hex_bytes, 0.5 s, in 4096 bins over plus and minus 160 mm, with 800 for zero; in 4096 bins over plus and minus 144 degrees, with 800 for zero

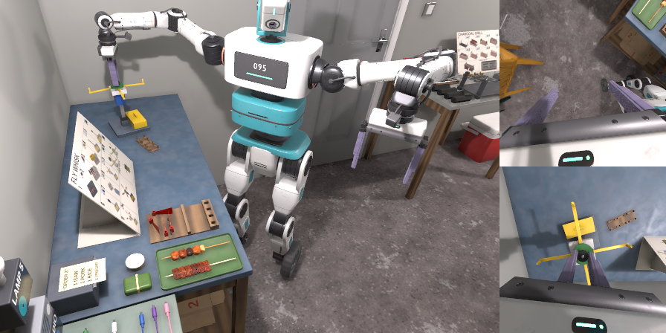R -573 630 1423, 0 100 0, 19 0 -98, 27. L 385 546 723, 0 100 0, -89 0 45, 128. Base. Camera 871, 3 60 80, 100 -5 0

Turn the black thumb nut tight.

7FF7FC8008037FDAD0D6A800800800800800800000800800800
